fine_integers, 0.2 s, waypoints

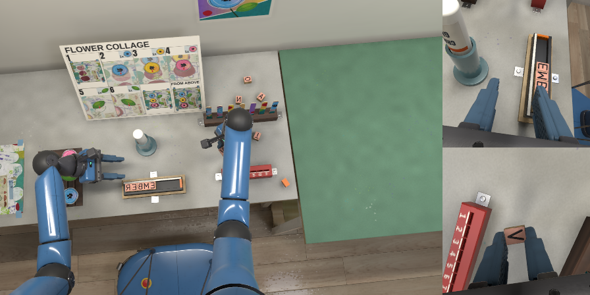R 515 -248 83, -10 18 -98, 87 50 0, 25. L 477 88 114, 1 -73 -68, -100 -2 0, 44. Base. Camera 198 -206 1383, 24 -2 -97, -9 -100 0
51519,-24846,8270,-14882,-25627,-1530,2482,47653,8845,11441,17513,-17254,7644,4382,0,0,0

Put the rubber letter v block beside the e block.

48149,-13378,9165,-17788,-23206,-2573,1382,47682,8867,11430,17516,-17253,7648,4382,10,-41,-3
